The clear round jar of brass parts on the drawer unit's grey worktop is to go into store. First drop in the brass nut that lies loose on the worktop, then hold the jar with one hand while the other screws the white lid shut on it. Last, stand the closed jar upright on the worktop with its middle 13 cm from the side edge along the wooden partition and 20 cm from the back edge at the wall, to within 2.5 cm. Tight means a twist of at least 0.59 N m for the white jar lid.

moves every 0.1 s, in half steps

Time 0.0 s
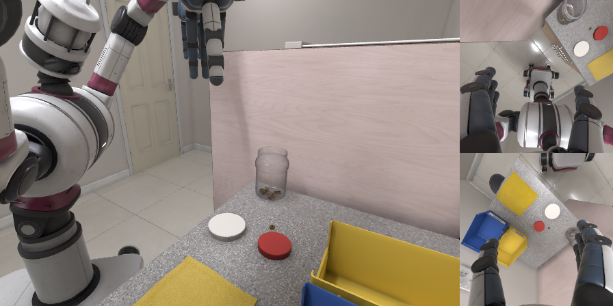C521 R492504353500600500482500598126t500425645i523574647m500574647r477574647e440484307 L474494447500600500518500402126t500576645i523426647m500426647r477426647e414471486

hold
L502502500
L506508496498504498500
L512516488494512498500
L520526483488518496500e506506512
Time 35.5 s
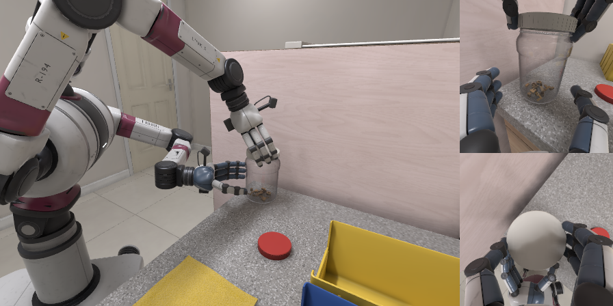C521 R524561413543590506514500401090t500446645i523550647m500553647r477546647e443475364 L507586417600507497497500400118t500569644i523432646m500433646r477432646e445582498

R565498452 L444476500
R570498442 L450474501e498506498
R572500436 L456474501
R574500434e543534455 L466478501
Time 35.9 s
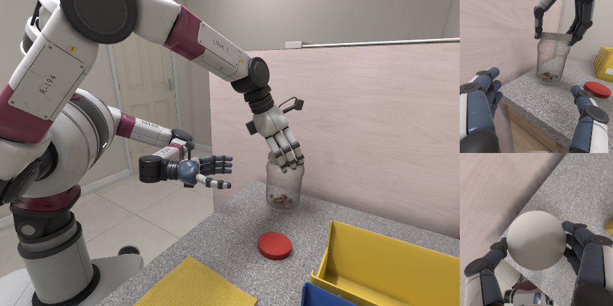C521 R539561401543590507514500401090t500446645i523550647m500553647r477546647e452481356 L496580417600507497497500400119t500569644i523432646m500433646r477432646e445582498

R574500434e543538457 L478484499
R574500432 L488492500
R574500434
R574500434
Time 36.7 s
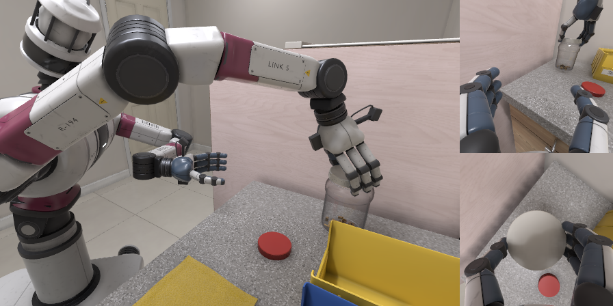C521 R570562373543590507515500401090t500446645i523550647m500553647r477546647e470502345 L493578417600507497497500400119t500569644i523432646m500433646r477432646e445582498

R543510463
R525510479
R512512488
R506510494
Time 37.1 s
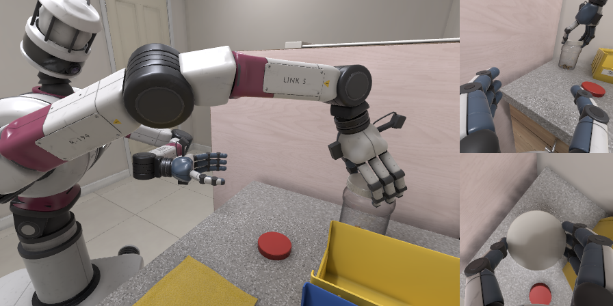C521 R576564367543590507515500401090t500446645i523550647m500553647r477546647e474510346 L493578417600507497497500400119t500569644i523432646m500433646r477432646e445582498

R504510498
hold
hold
hold
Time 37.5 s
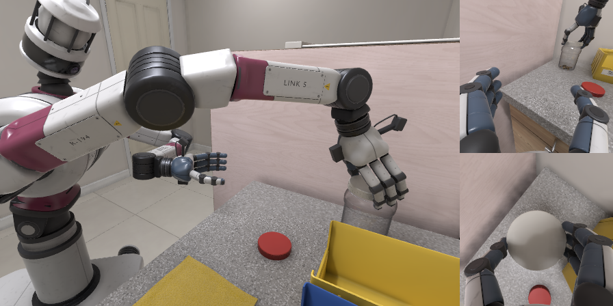C521 R577565367544590506514500401090t500446645i523550647m500553647r477546647e474510346 L493578417600507497497500400119t500569644i523432646m500433646r477432646e445582498

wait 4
R500500500
hold
hold
hold
Rt500525499i500485500m500483500r500488500
Rt500510500i500494500m500494500r500496500
Rt500499500i500501500m500501500r500501500
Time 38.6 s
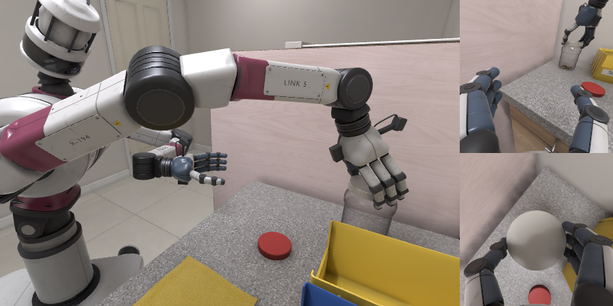C521 R577565367544590506514500401091t500445645i523550647m500554646r477547647e474510346 L493578417600507497497500400119t500569644i523432646m500433646r477432646e445582498

Rt500498500i500502500m500502500r500502500
Rt500497500i500503500m500503500r500503500
Rt500497500i500504500m500504500r500504500
Rt500494500i500507500m500507500r500512500
Rt500496500m500504500r500510500
Rt500498500i500504500m500500501r500507500
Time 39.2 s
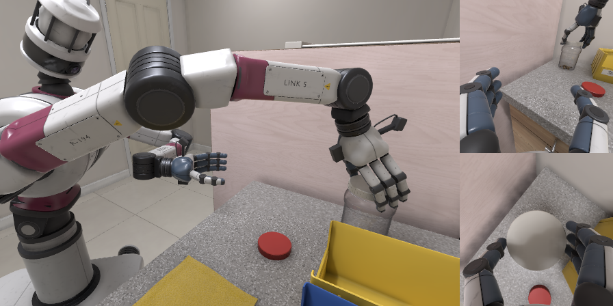C521 R577565367544590506514500401104t500439645i523557647m500561647r477557647e474510346 L493578417600507497497500400119t500569644i523432646m500433646r477432646e445582498

Rm500498500
Rt500499500i500502500m500499500r500502500
R498496500t500496500i500505500m500503500r500504500
R494488500
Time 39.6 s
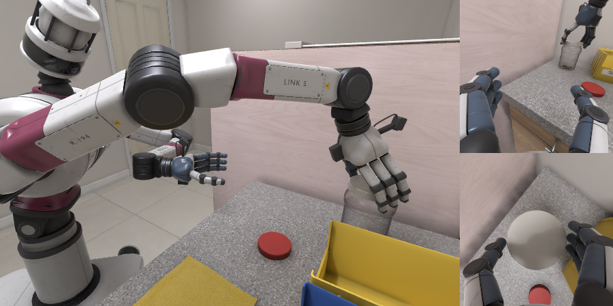C521 R577564367544590506514500401105t500437645i523561647m500561647r477561647e474510345 L493578417600507497497500400119t500569644i523432646m500433646r477432646e445582498

R488476498
R480468497
R466462497
R454458495
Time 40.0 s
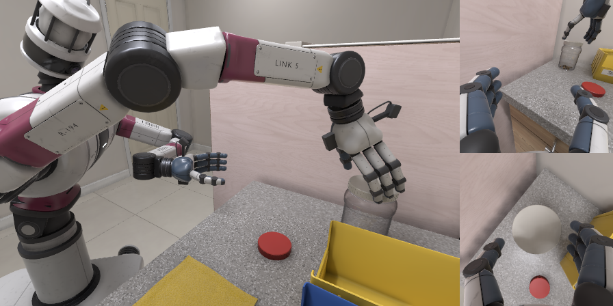C521 R571557367544590506514500401109t500435645i523563647m500563647r477562647e470503343 L493578417600507497497500400119t500569644i523432646m500433646r477432646e445582498

R440456492
R428458494
R428462494
R434468492e447450469
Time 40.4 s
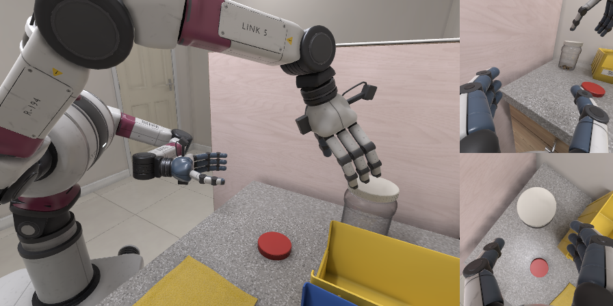C521 R557549365544589506514500401109t500435645i523563647m500563647r477562647e458487336 L493578417600507497497500400119t500569644i523432646m500433646r477432646e445582498

R448476495e459466473
R462482497
R480488499
R492496500
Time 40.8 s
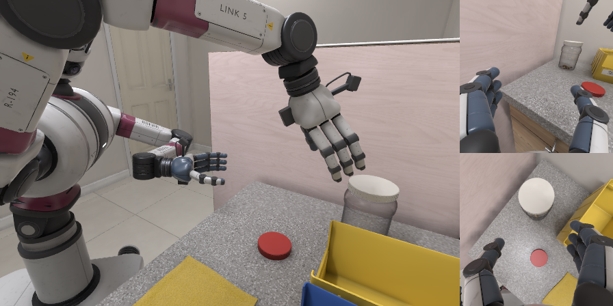C521 R550545364544590506514500401109t500435645i523563647m500563647r477562647e451482332 L493578417600507497497500400119t500569644i523432646m500433646r477432646e445582498

hold
hold
hold
hold
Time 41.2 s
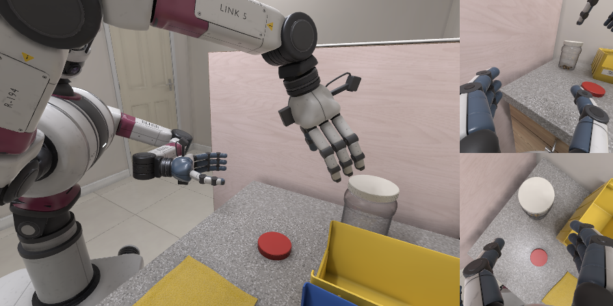C521 R550545364544590506514500401109t500435645i523563647m500563647r477562647e451482332 L493578417600507497497500400119t500569644i523432646m500433646r477432646e445582498

hold
hold
hold
hold
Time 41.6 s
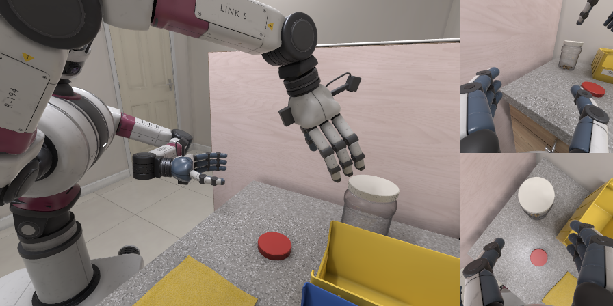C521 R550545364544590506514500401109t500435645i523563647m500563647r477562647e451482332 L493578417600507497497500400119t500569644i523432646m500433646r477432646e445582498

done
